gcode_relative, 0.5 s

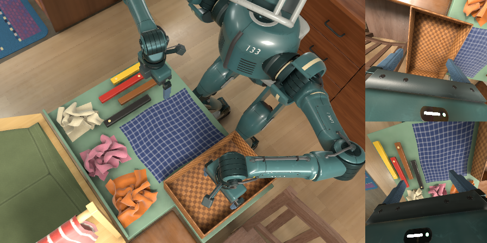R 412 -63 227, 0 0 -100, 0 100 0, 110. L 460 329 204, 0 0 -100, 0 -100 0, 110. Base. Camera 734 436 1212, -28 -31 -91, -79 61 4

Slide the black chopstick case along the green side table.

T1 G91 G1 X5.0 Y-3.9 Z-6.1 A0.0 B0.0 C0.0 S97.0
M100 (base) -0.3 -0.3 0.0
